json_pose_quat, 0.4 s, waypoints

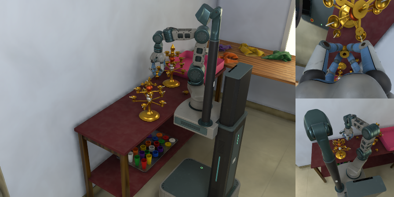R 425 -21 305, 2 1 -100, 94 -35 1, 23, tips 0 -21 157, 21 0 156, 0 20 157, -20 0 157. Base. Camera -709 1617 1273, 51 -69 -51, -80 -60 0
{"arm": {"position": [0.425, -0.021, 0.305], "rotation": [0.002, 0.820, 0.572, 0.009], "gripper": 0.023, "thumb": [0.000, -0.021, 0.157], "index": [0.021, 0.000, 0.156], "middle": [0.000, 0.020, 0.157], "ring": [-0.020, 0.000, 0.157]}, "base": [0.000, 0.000, 0.000]}

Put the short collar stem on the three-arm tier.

{"arm": {"position": [0.418, 0.067, 0.358], "rotation": [0.002, 0.819, 0.573, 0.023], "gripper": 0.008, "thumb": [0.000, -0.008, 0.150], "index": [0.001, 0.000, 0.146], "middle": [0.000, 0.001, 0.146], "ring": [0.002, 0.000, 0.145]}}
